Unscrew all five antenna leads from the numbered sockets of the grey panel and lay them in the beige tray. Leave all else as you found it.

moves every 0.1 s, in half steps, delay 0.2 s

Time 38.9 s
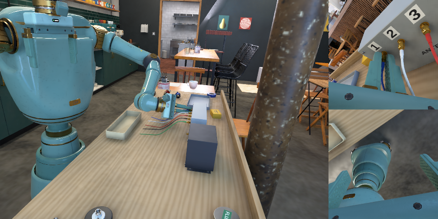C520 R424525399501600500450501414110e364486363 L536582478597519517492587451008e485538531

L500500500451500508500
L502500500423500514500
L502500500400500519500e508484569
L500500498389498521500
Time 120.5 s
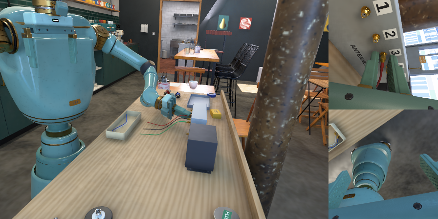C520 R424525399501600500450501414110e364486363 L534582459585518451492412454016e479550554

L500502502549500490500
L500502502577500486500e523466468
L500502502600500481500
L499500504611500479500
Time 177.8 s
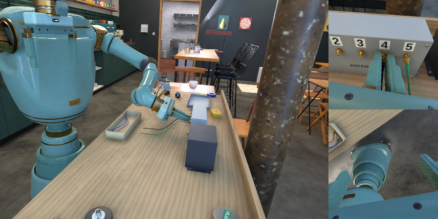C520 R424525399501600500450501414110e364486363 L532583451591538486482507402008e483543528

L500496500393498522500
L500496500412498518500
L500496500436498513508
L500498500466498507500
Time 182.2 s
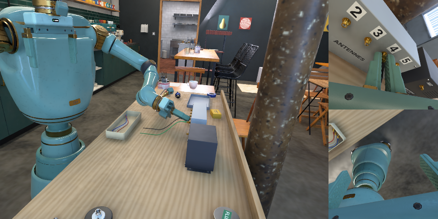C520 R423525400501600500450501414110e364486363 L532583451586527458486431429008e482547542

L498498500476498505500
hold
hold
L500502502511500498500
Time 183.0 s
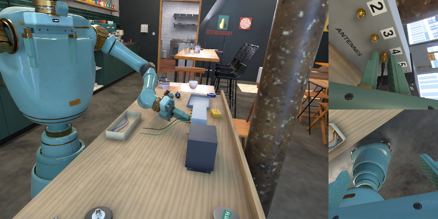C520 R424525399501600500450501414110e364486363 L532583451586525456488425435016e481549544

L500500502613500479500
L499500504613500479500e503476421
L499500504611498479500
L499498504613498477500
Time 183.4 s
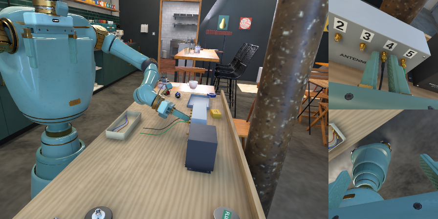C520 R424525399501600500450501414110e364485363 L532583451590538479482487402016e483544534

L499498504611498479500
L498496502600498481500
L498494502581498485500
L498496502552500489495e483498464
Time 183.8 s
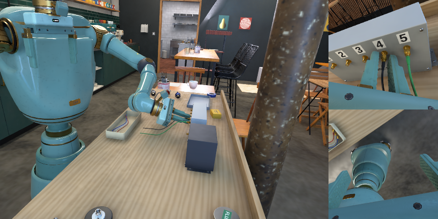C520 R424525399501600500450501414110e364485363 L532583452595529509487566426016e480542517

L498498502524500495500
L500498502506500499497
hold
L500500502498500500497
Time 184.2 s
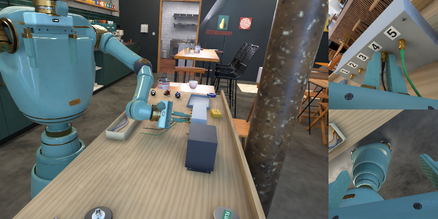C520 R424525399501600500450501414110e364485363 L532583452597519517492587451008e476542508

hold
L500500500489500502500
L500500500468500507500
L500502500438500511500
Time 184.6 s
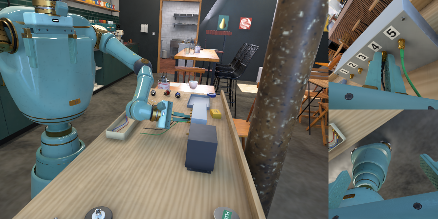C520 R424525399501600500450501414110e364485363 L532583452597519517491586450008e476542508

L500502500410500518500
L500502500395500520500
L500502500387498523500e524502581
L500502498387498523500
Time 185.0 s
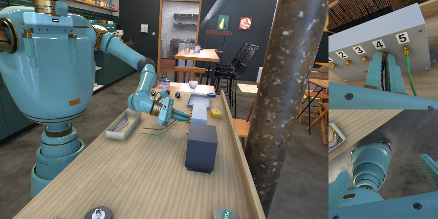C520 R424525399501600500450501414110e364485363 L532583452594533502484549414008e480542517

L500500498387498523500
L500500498389498523500
L500498498389498523500e488530565
L500498500397498521500
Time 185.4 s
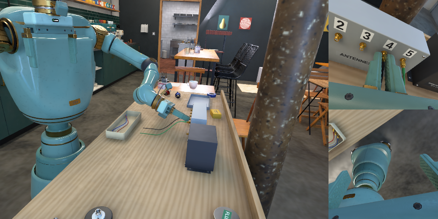C520 R423525400501600500450501414110e364486363 L532583451589536471483467407008e483544534

L500498500421498516500
L500498500448498511508
L502498500478498508500
hold
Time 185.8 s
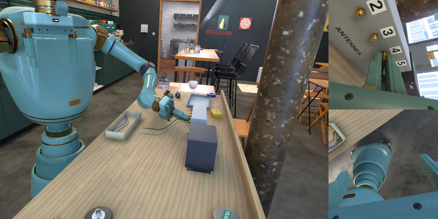C520 R424525399501600500450501414110e364486363 L532582451585518451491413452009e479552546

hold
L498500502511500498500
L498500502532500493500
L500500502560500488500e518470475
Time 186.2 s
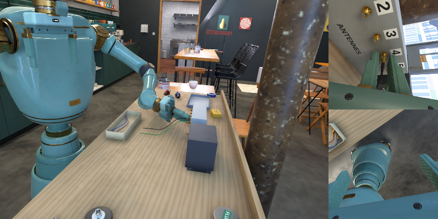C520 R424525399501600500450501414110e364486363 L533582451585519451492412453016e479552547

L500502500588498482500
L500502502605498480500
L499502504613500479500e514468427
L499500504613500479500
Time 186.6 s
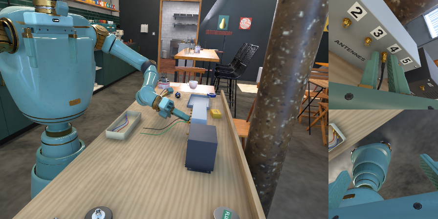C520 R424525399501600500450501414110e364485363 L532583451588534468485457411016e482546538

L501498504613498479500
L499498504613498479500
L498498502611498479500
L498496502600498481500e473498425
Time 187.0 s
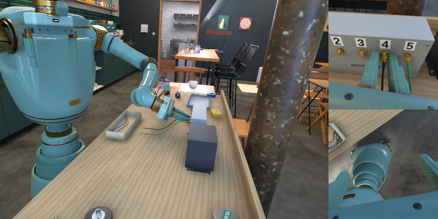C520 R424525399501600500450501414110e364486363 L532583452593536495483530406016e483542526

L498494502581500485500
L500496502551500491495
L500500502524498495500
L498500502505500497497
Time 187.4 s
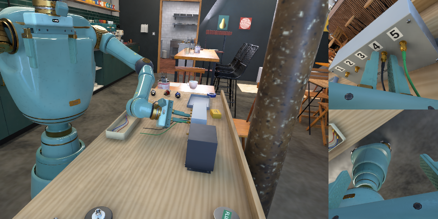C520 R424525399501600500450501414110e364486363 L532583452596521515490584446016e478542510

L498500500500500500500
L498498500500500502497
hold
L498498500487500501500
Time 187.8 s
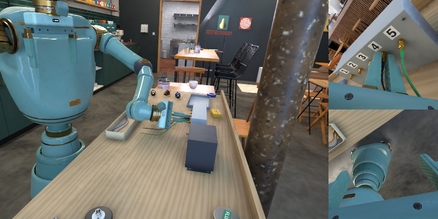C520 R424525399501600500450501414110e364486363 L532583452597519517492587451008e476542508

L498500500466500505500
L498500500440500512500
L498502500413500516500
L498502500396500519500e527496575
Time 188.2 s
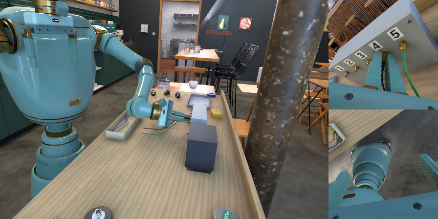C520 R424525399501600500450501414110e364486363 L532583452596527511488572431008e479542513

L498500500389500521500
L498500500387500523500
L498500498387498523500
L498498500389498523500
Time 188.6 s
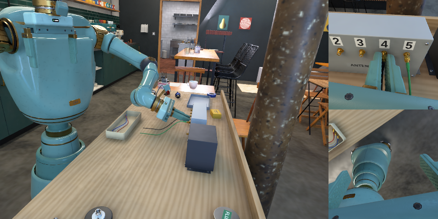C520 R424525399501600500450501414110e364486363 L532583451591538482482498402008e483542530

L498498500389498523500e488530565
L498496500400498519500
L500496500423498516500
L500498502450498512508
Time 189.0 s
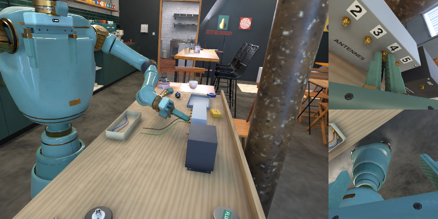C520 R424525399501600500450501414110e364486363 L532583451586524455487425435008e481549544

L500498502476498507500
hold
hold
hold
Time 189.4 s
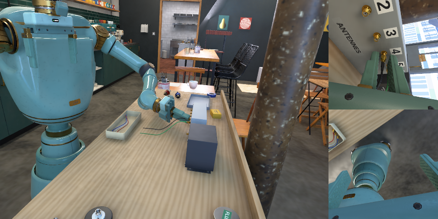C520 R424525399501600500450501414110e364486363 L532582451585518450492411455016e479552547

hold
L500500500524498495500
L500500500552498489500e517474479
L500500502579500484500
L501502504600500481500
